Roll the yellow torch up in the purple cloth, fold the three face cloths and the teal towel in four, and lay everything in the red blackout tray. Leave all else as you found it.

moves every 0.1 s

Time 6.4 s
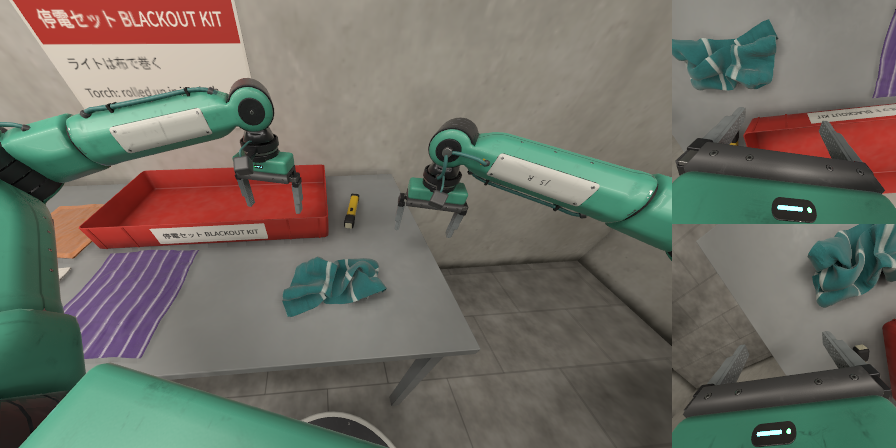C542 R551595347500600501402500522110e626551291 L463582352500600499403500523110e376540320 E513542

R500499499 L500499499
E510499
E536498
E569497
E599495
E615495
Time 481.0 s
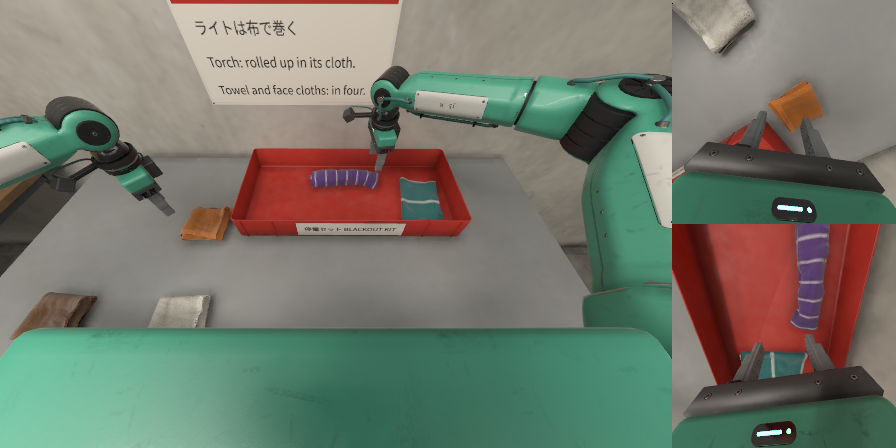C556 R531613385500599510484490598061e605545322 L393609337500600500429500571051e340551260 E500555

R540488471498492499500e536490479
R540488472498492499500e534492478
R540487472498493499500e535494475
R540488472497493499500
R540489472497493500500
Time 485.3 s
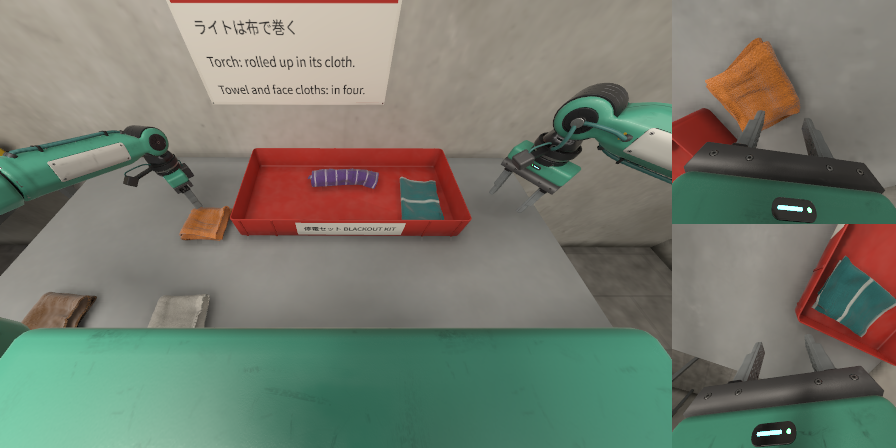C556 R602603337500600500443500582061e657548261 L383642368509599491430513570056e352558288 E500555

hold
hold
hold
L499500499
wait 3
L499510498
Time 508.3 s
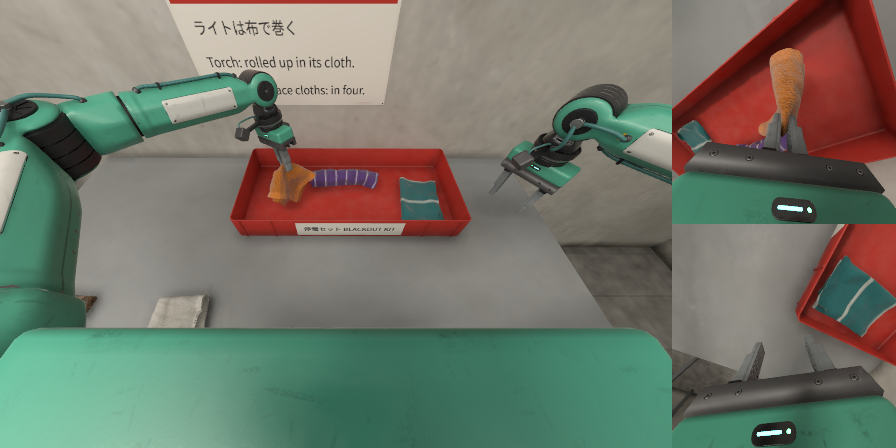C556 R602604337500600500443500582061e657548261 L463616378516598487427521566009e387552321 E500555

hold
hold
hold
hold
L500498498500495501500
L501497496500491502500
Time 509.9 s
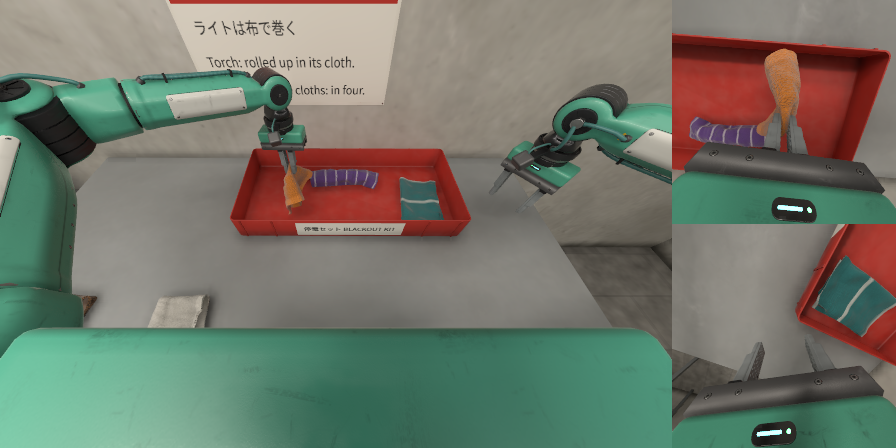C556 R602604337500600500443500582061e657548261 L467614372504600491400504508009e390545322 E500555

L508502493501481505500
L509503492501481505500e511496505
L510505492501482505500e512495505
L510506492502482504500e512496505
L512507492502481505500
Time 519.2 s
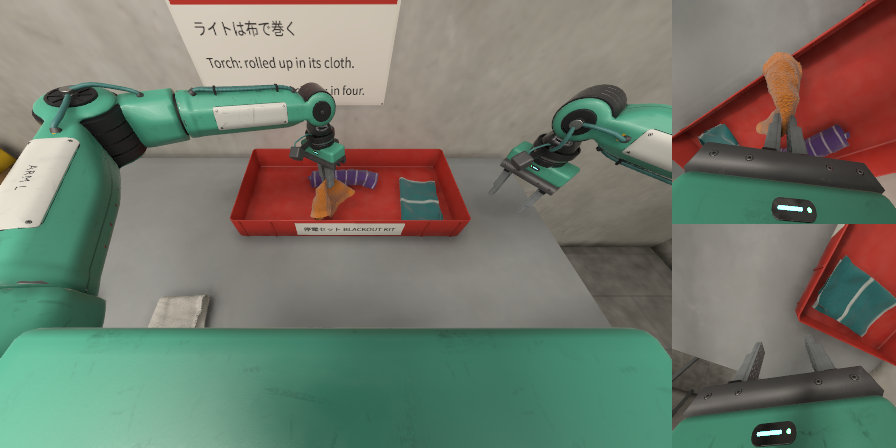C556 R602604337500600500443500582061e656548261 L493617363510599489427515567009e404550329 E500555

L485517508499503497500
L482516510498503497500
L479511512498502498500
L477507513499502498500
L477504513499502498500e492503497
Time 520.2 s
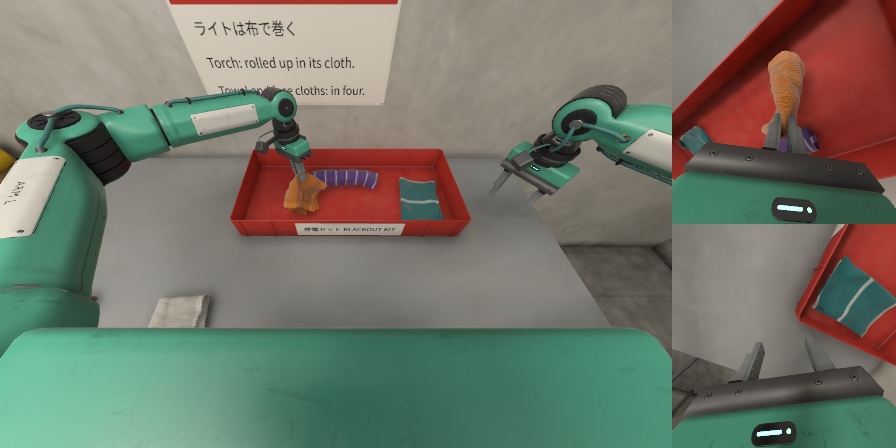C556 R602604337500600500443500582061e656548261 L471625378516598484431522569009e394557324 E500555

L476500514
L476500515
L477499515499501499500e500499500
L478499513
L480499512
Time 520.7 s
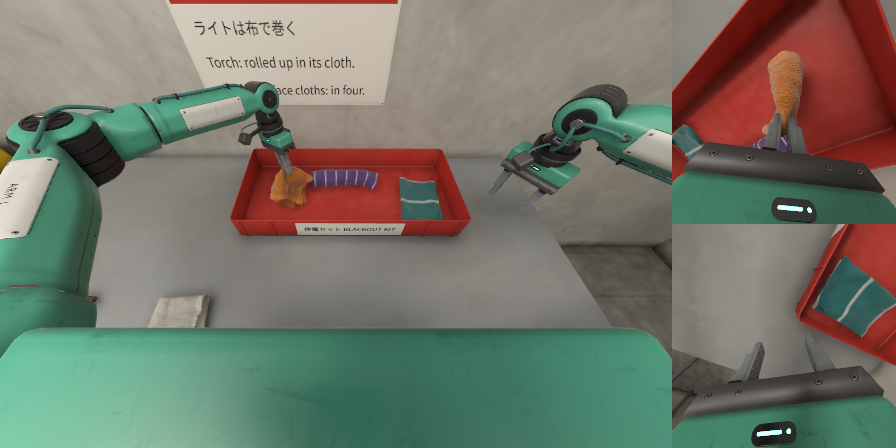C556 R602604337500600500443500582061e656548261 L459625386516597483431523569009e392557323 E500555

L484499509500500499500
L489499506
L494499502
hold
L499499499
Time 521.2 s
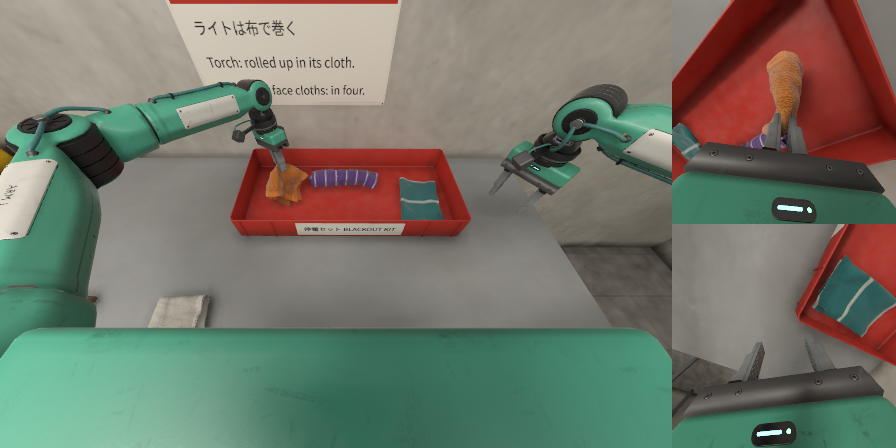C556 R602604337500600500443500582061e657548261 L456625388517597483431524569009e391558323 E500555

hold
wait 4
L497503501
L493507504
L490511507
L488513510
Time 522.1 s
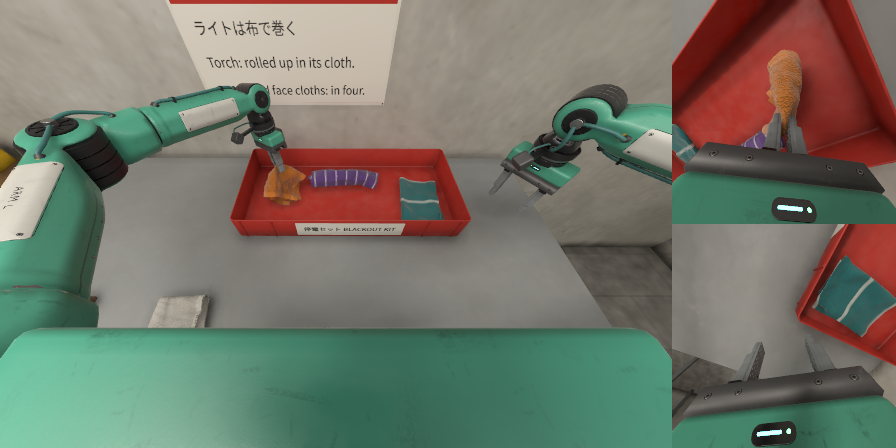C556 R602604337500600500443500582061e657548261 L453628391517597483431524569009e391559323 E500555

L487515511
L487516510
L488515510
L488516510501500501500
L488517510
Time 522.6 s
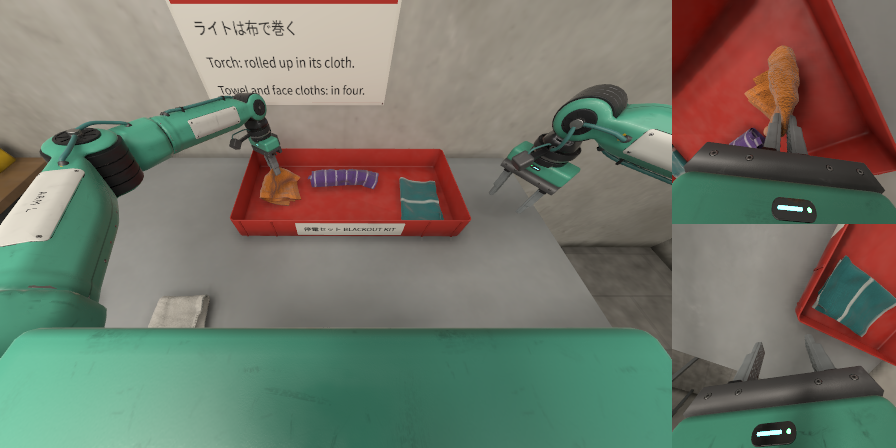C556 R602604337500600500443500582061e657548261 L447637397516597484431523569009e395565324 E500555

L488517509501500501500
L489517509501500501500
L489517509502501501500e512507504
L491517507502501502500
L492516505502500502500
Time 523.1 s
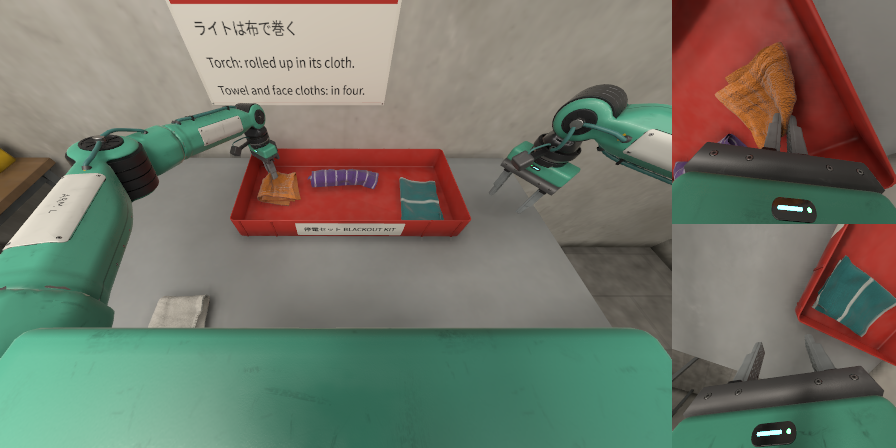C556 R602604337500600500443500582061e657548261 L442647402513598486431519569009e399569326 E500555

L494513503502500501500
L496508503502500501500
L498504501
hold
hold
hold
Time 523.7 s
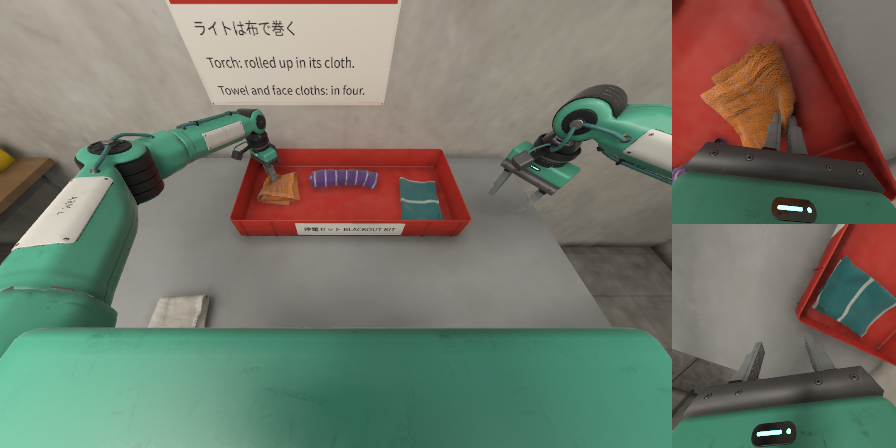C556 R602604337500600500443500582061e657548261 L440650403512598488430517569009e400571326 E500555

L499498500501500500540
L498496500501500501540
L498496500501500501540
L498496500501500501519
hold
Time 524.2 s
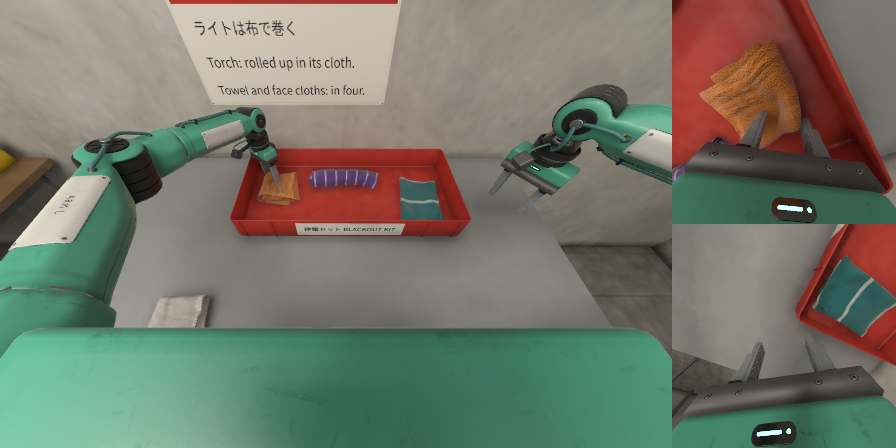C556 R602604337500600500443500582061e657548261 L440649404511599489430515569050e400570326 E500555

hold
hold
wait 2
L499488499501500501506
L499476498502500502500
L497463497503500502500
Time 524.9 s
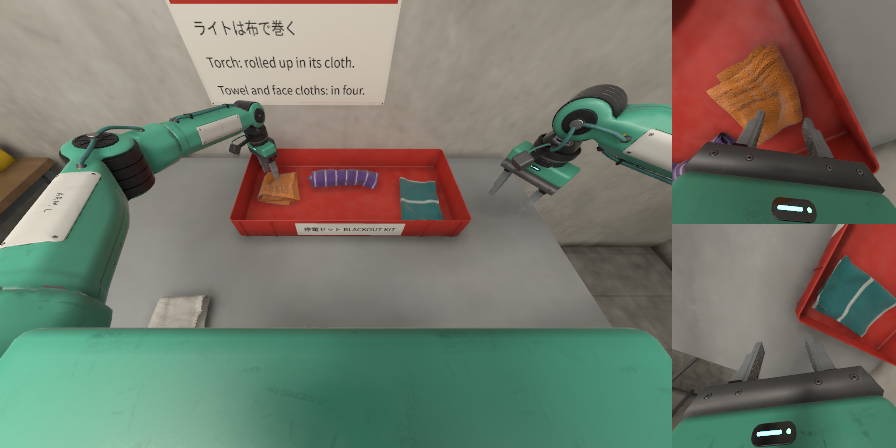C556 R602604337500600500443500582061e657548260 L440645404509599490429513570056e398567325 E500555

L496457494503500503500e486475496
L494453491503500503500e484471495
L492454486503500503500e481471493
L488458480503500503500
L484462475502500503500
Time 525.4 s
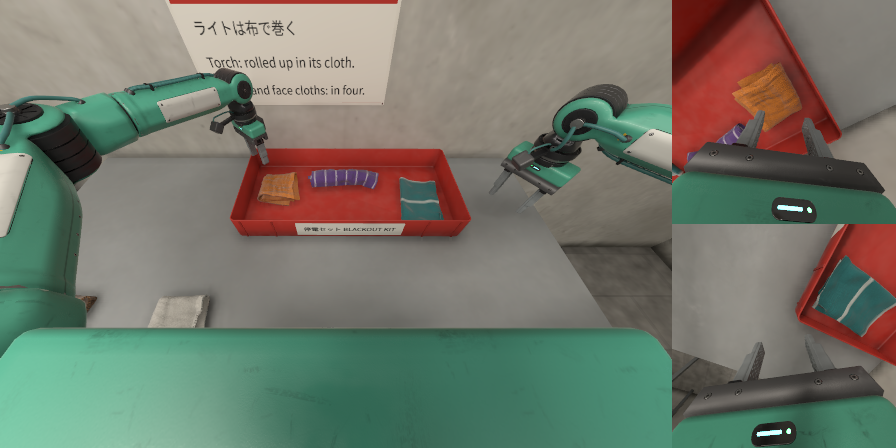C556 R602604337500600500443500582061e656548261 L436620397503600497429504570056e386553321 E500555

L479473468501500502500
L476482464501500501500
L474490461
L473493460e465495469
L473495459500500500500e467495468
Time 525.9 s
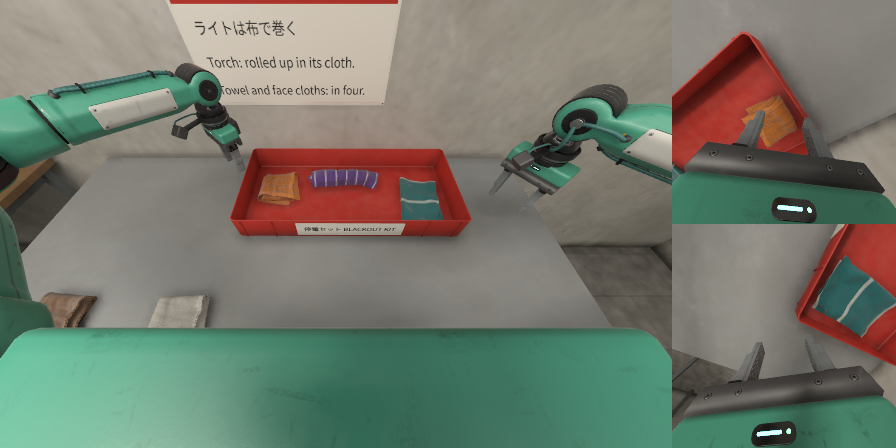C556 R602604337500600500443500582061e657548261 L425613380501600499429502570056e368548306 E500555

L473495459500500501500
L473496459500500501500
L473496459
L474498459500500500500
L476500458
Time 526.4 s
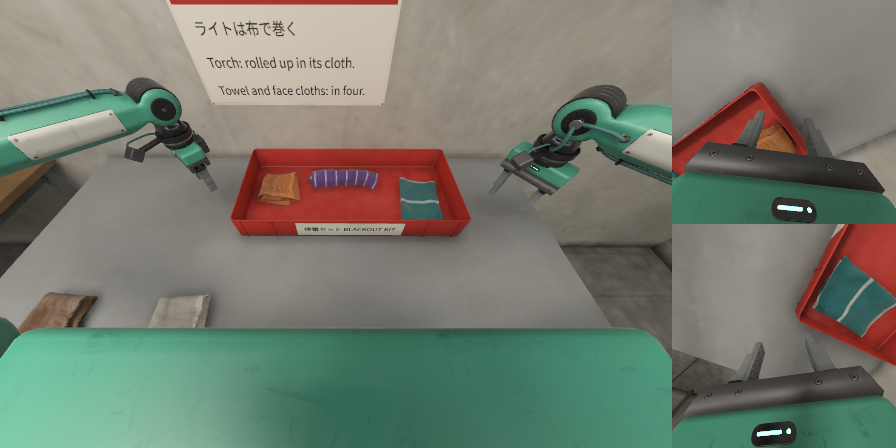C556 R603604337500600500443500582061e657548261 L411611359501600500429500570056e351548287 E500555

L477505457499500500500
L479508457498500499500e482504463
L481511457e482504460
L482512457498500498500
L482513456498500498500
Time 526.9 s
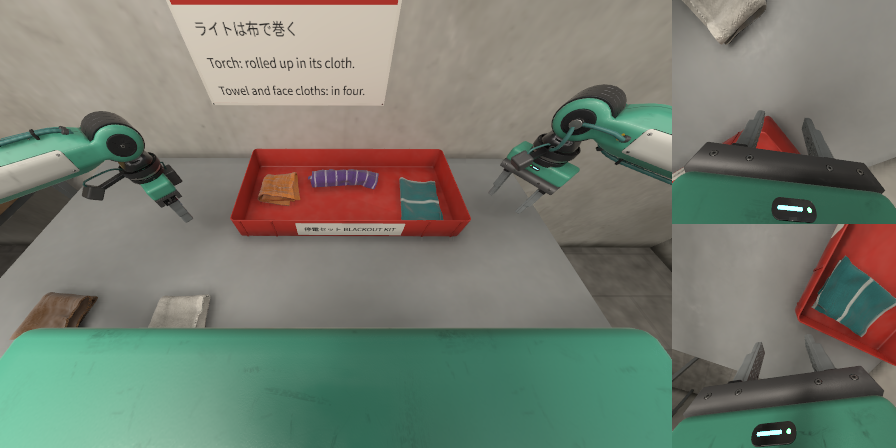C556 R603604337500600500443500582061e657548261 L399617335503600498429504570056e341551265 E500555

L481514457498500498500
L482513457498500499500
L482514457498500499500
L483516458498500498500
L484519459498500498500
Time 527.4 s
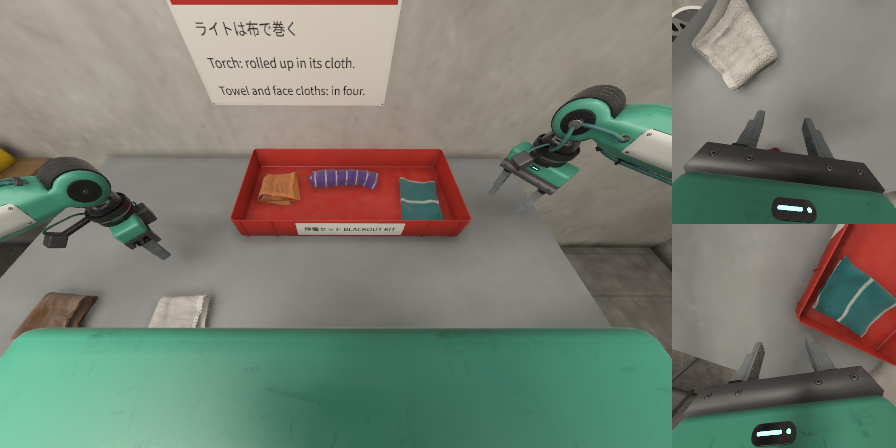C555 R603604338500600500443500582061e657548262 L390625313506600495429508570056e336555241 E500555

L487523461498500498500
L490527463498500498500
L493529468498500499500e502503474
L495527473498500499500e502503481
L496522479e502502488
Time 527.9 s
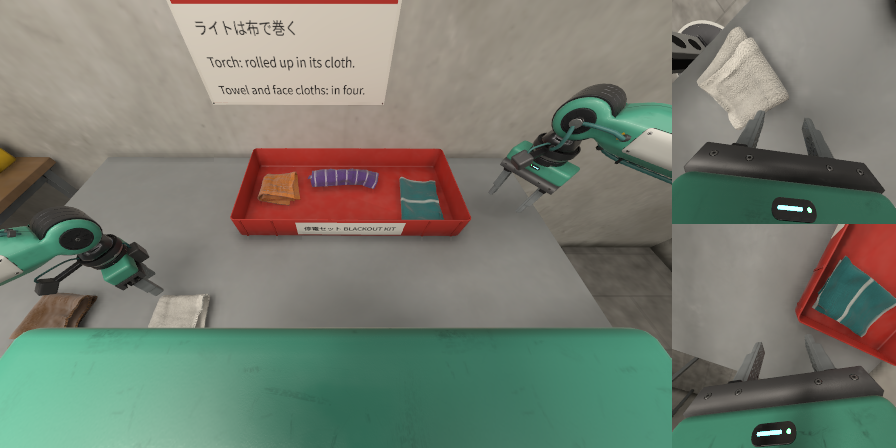C555 R603604338500600500443500582061e657548262 L385637298508599492429512570056e336556225 E500555

L497515485499500499500e501500491
L499508491
L499502497
hold
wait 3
L501499499
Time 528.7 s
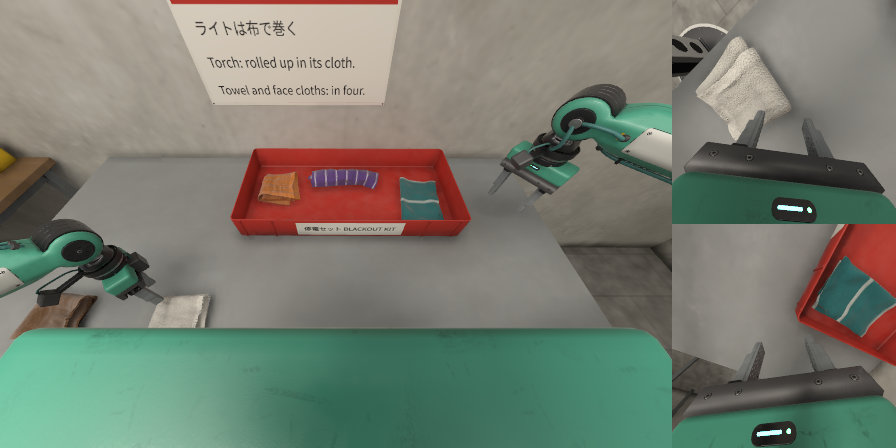C555 R603604338500600500443500582061e657548262 L384642294509599491430513570056e337557222 E500555

hold
hold
hold
L503511495
L506522491
L505528491
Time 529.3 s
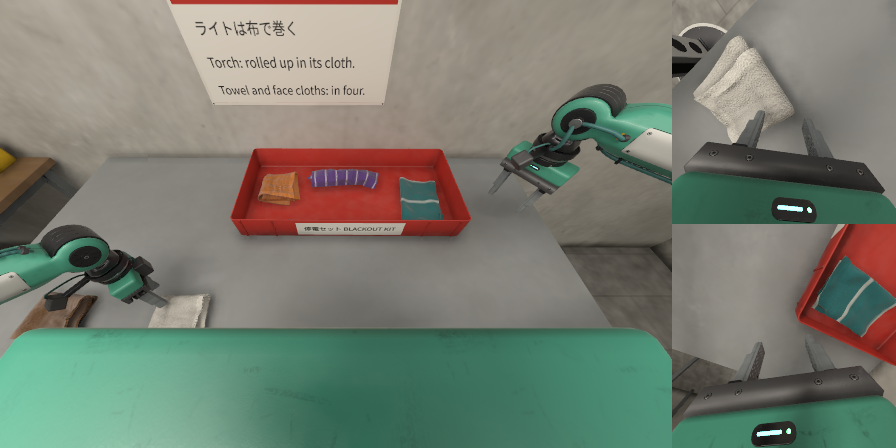C555 R603604338500600500443500582061e657548262 L386646292509599491429513570056e336556223 E500555

L503526495
L501518498
L500510499
L500505499
L500505499
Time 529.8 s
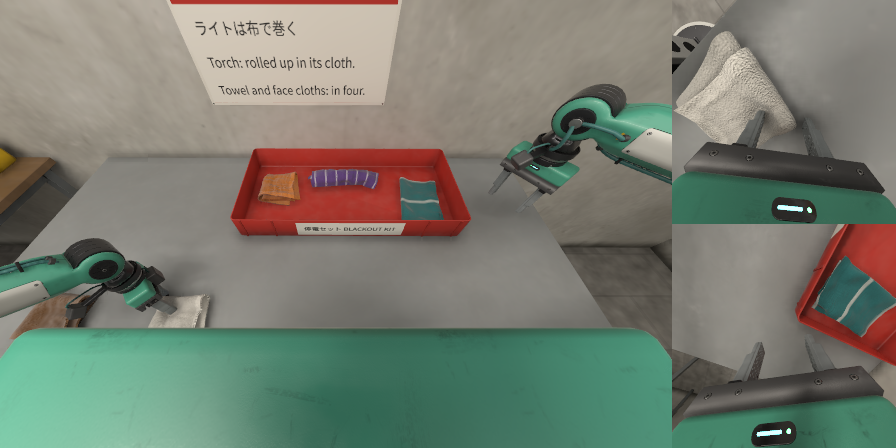C555 R603604338500600500443500582061e657548262 L386655291509599491430513570056e336556227 E500555

hold
hold
L500503499501500500497
hold
L499502499501500501497
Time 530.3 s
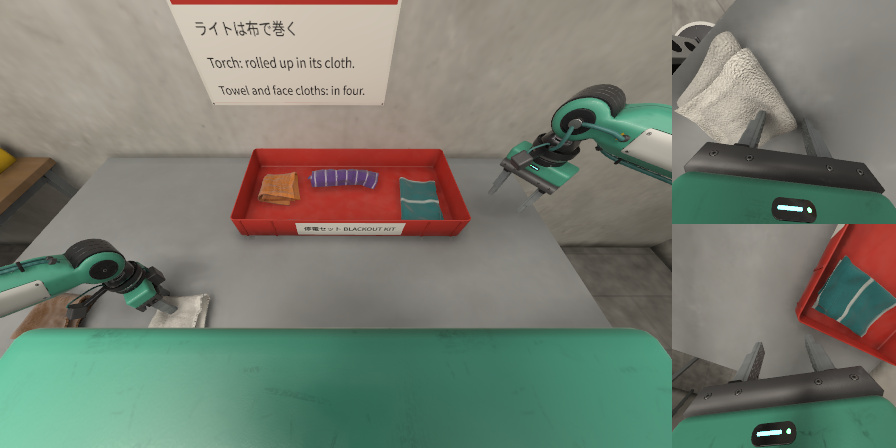C555 R602604338500600500443500582061e657548262 L386655291510599490430514570053e336556228 E500555

hold
L498503500501500501497
hold
L498502500501500501497
hold
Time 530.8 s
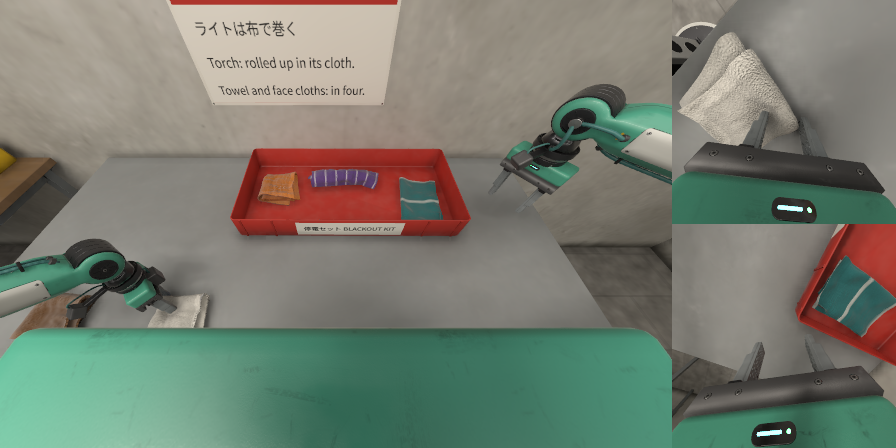C555 R602604338500600500443500582061e656548262 L386655291510599490430514570045e336556228 E500555

L498503500501500501497
hold
L498503500501500501497
hold
L498503500501499501497
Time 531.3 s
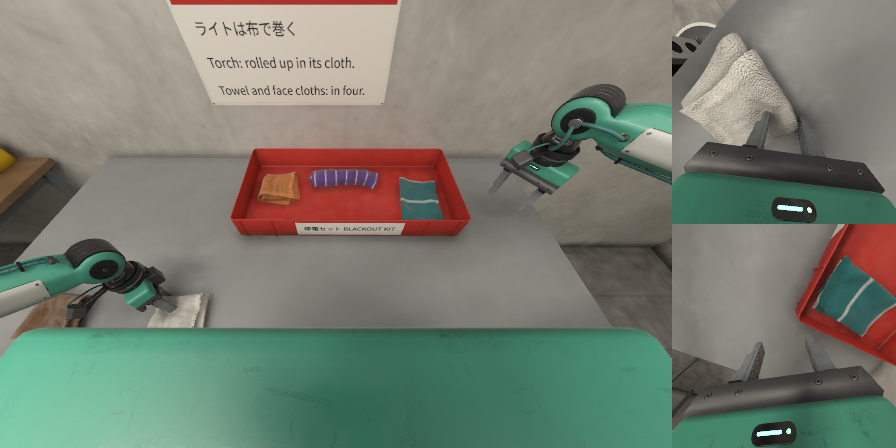C555 R602604338500600500443500582061e656548262 L387655291510599490430514570040e336556228 E500555

hold
L498503501501500501497
hold
L497503501501500501497
hold
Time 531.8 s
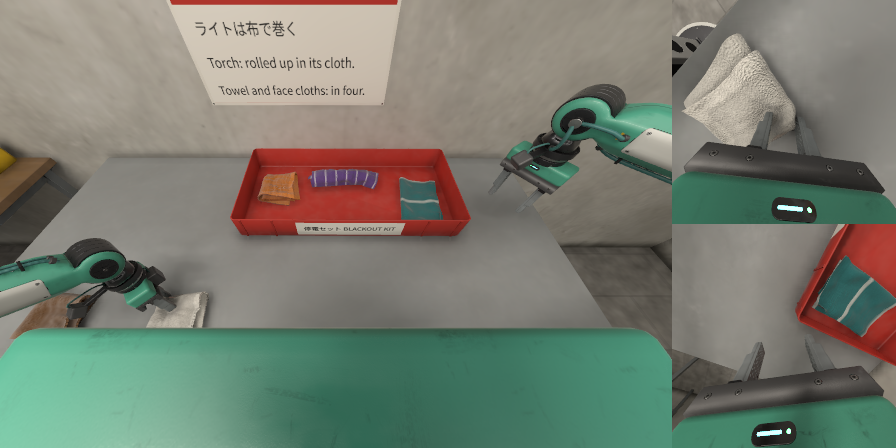C555 R602604338500600500443500582061e656548262 L387655291510599490430514570033e336556228 E500555

L498503500501500501497
hold
L498504500501500501497
hold
L497503500501500501497
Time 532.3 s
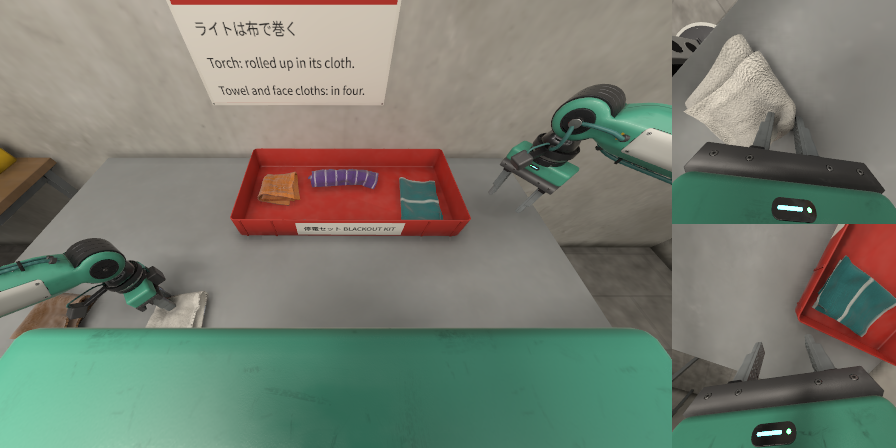C555 R602604338500600500443500582061e656548262 L387655291510599490430514570029e336556228 E500555

hold
L497504500501500501497
hold
L498504500501499501497
hold
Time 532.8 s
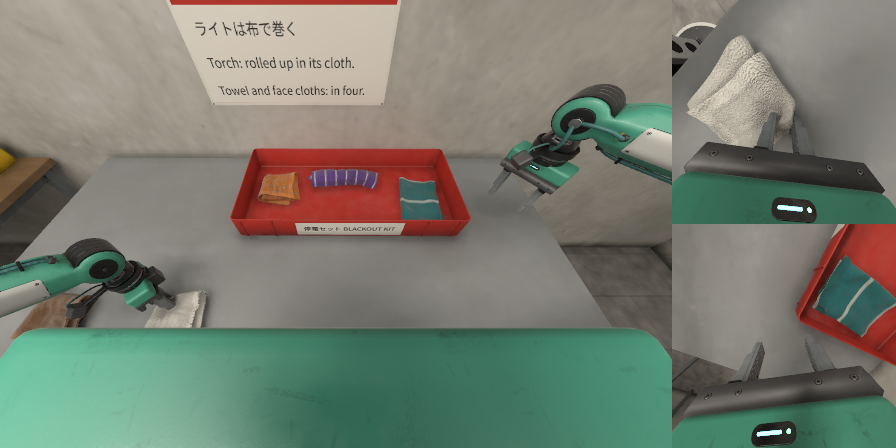C555 R602604338500600500443500582061e656548262 L386654291510599490430514570022e336556228 E500555

L497504500501500501497
hold
hold
hold
L498503500501500501495
L498502500
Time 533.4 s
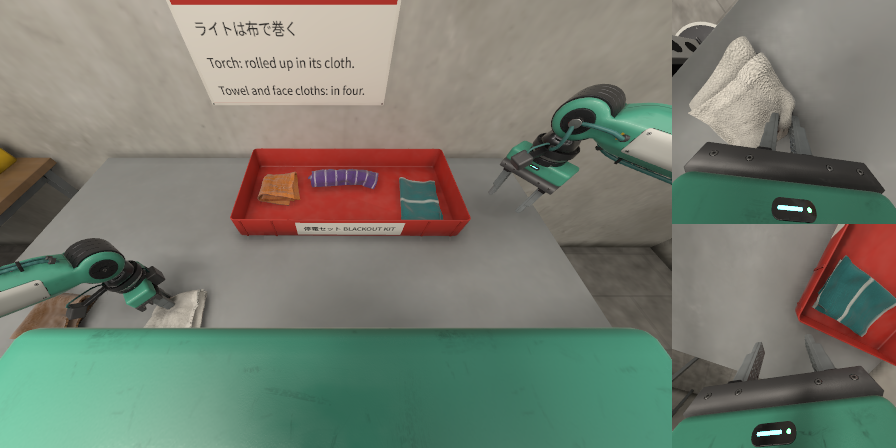C555 R602604338500600500443500582061e656548262 L386654291510599490430514570017e336556228 E500555

L497503500501500501495
hold
L498503500500500501496
hold
L498503500501500501496
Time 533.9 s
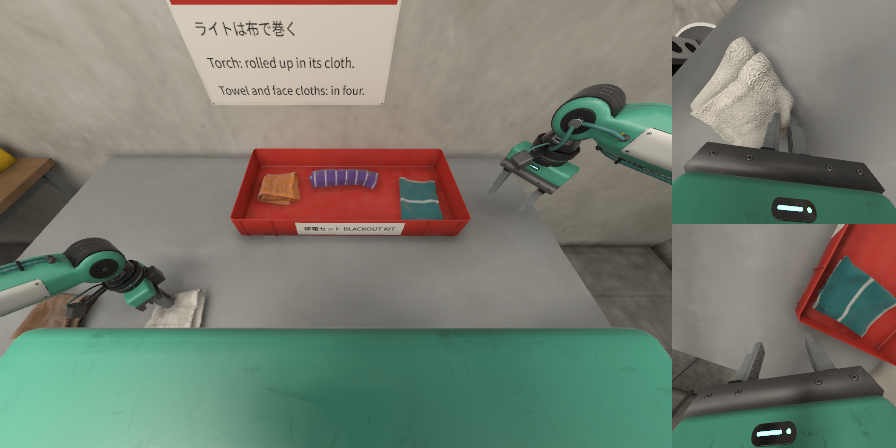C555 R602604338500600500443500582061e656548262 L386654291509599490430514570012e336556228 E500555

hold
hold
L500494499
L502484498501500501497
L505473498502500502500
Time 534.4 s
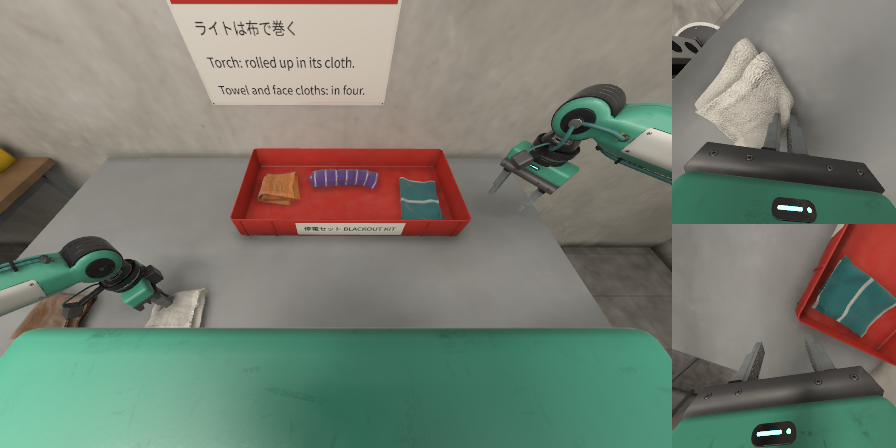C556 R603604338500600500443500582061e657548262 L387651290509599491430513570010e336556225 E500555

L508465498502500502497e503502485
L510461499502501502500
L512461502502502502500
L513462504502502502500
L513464507502503502500
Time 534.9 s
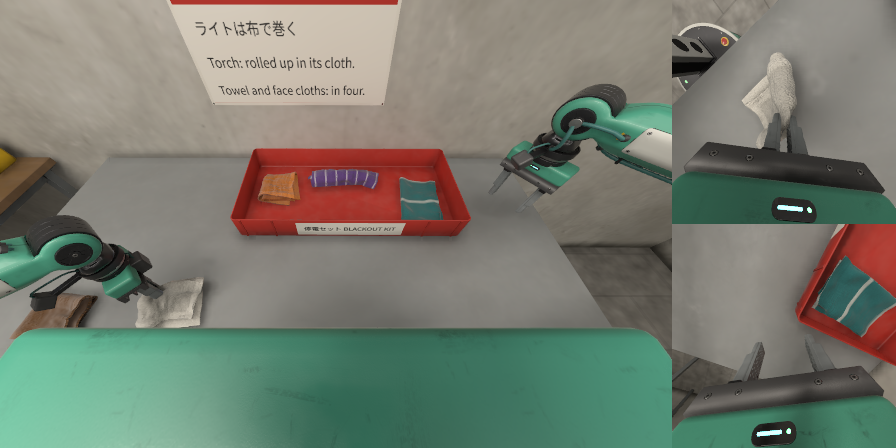C555 R603604338500600500443500582061e657548262 L392632291505600495431507572010e337557221 E500555

L513465510502505502500
L514465513502506501500
L515467516502507501500
L515468518502509501500
L515470520502510501500
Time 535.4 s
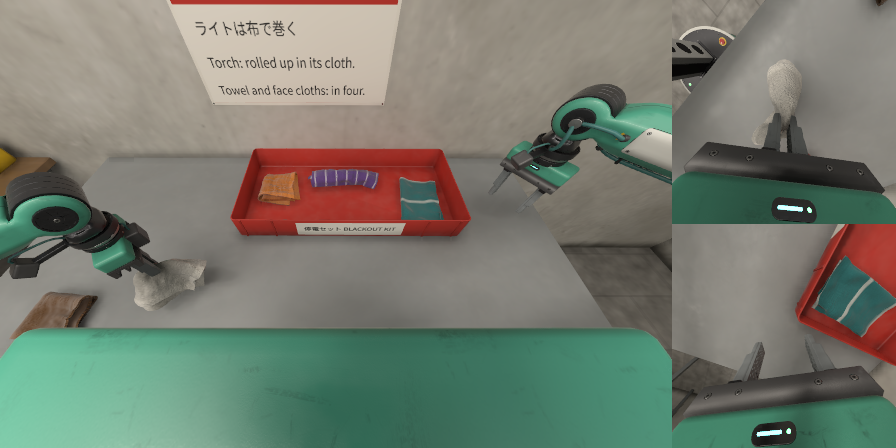C555 R603604338500600500443500582061e657548262 L399616298502600497438503578010e336556232 E500555

L515470521501511501500
L516472522501512501500
L518473523501513501500
L519476525501515501500e506488542
L520478526501516500500e509484542
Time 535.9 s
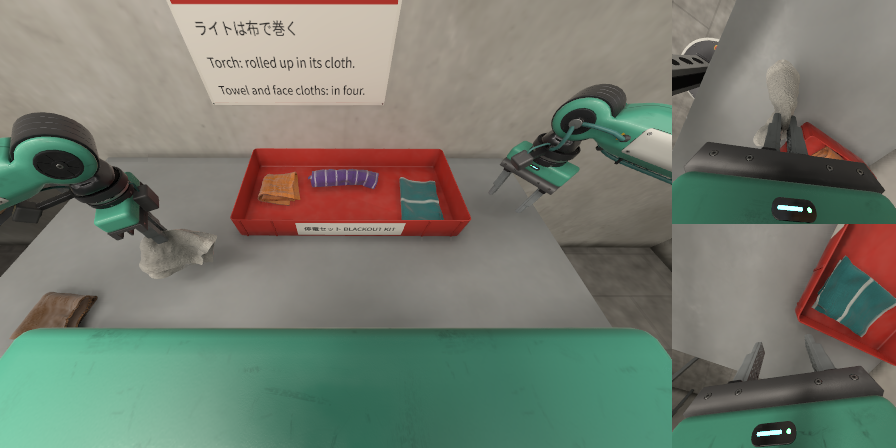C556 R603604338500600500443500582061e657548262 L409600311500600499459501591009e338552252 E500555

L521480527501517500500
L521481527501519500500
L521483527500519500500
L522485527500519500500
L524488528501519500500
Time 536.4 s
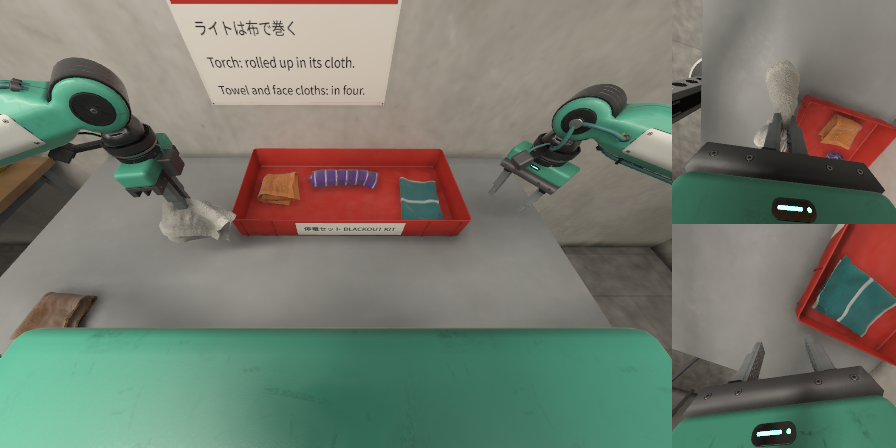C556 R602604337500600500443500582061e657548261 L420591326500600499491501600009e344544273 E500555

L525490528501519500500
L525493528500519500500
L526496528500519500500
L527499528500519500500
L527499527501519500500e524494532
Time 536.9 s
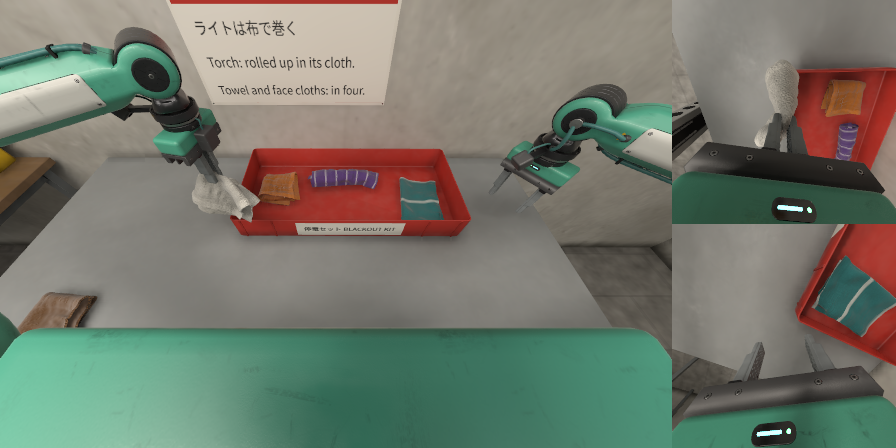C556 R602604337500600500443500582061e657548261 L434588341500600499525501597009e355541292 E500555

L527499527501519500500e524495530
L527500527500519500500e526497530
L527504525500518500500e527500529
L526509523500518500500e526502526
L526514521499519501500
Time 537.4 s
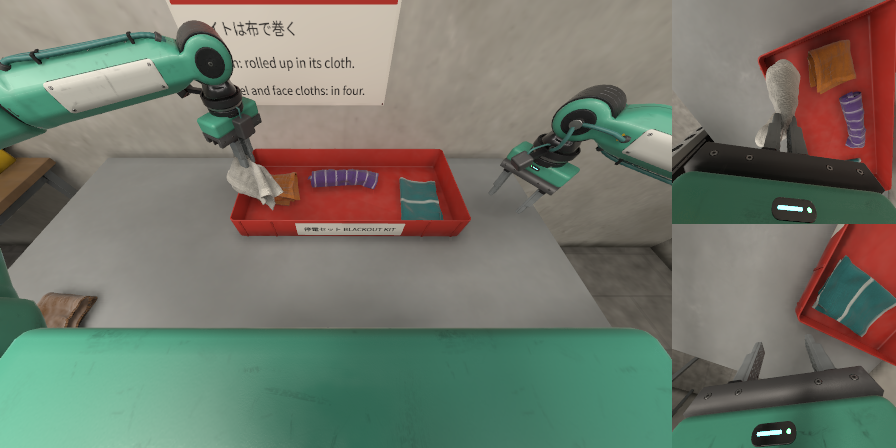C556 R602604337500600500443500582061e657548261 L448590355499600499555501583009e369540307 E500555

L526518518499519502500
L525522515498519502500
L523524513498518502500
L521524511498516502500
L519521509499515502500
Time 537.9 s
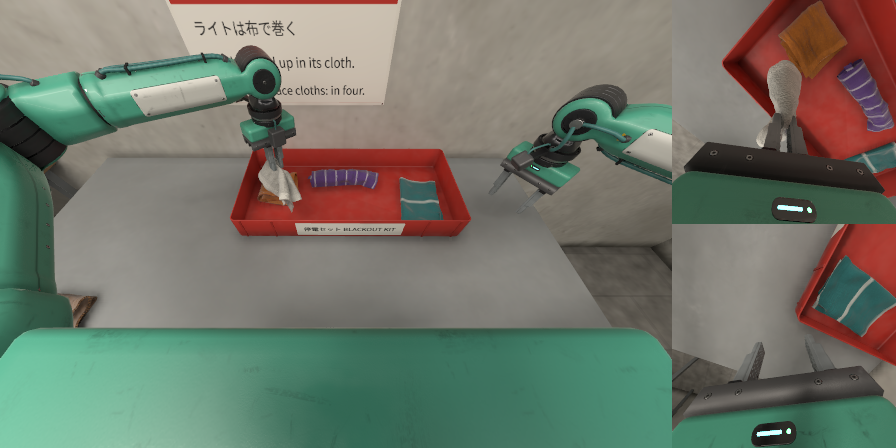C556 R602604337500600500443500582061e656548261 L461602364495600496579507561009e383544318 E500555

L515516507499512502500
L510511505500508501500
L505506502500504500500
hold
L499499499500501500500
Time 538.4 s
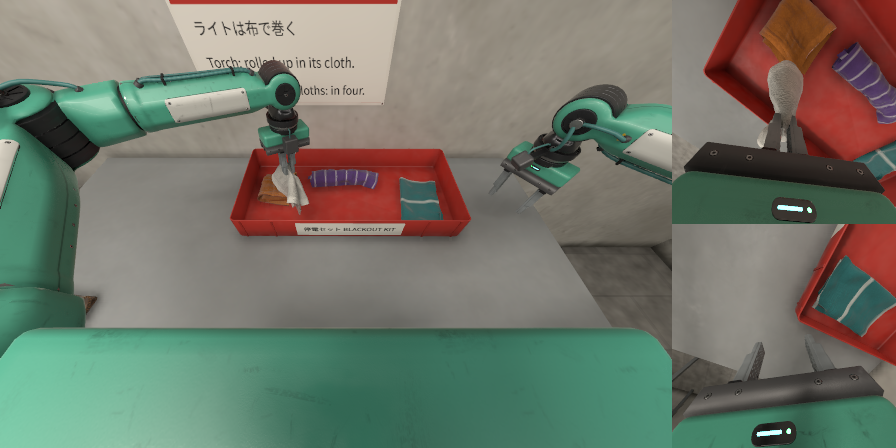C556 R602604337500600500443500582061e656548261 L466608366492600495586509551009e389547322 E500555

hold
hold
hold
hold
L498499498
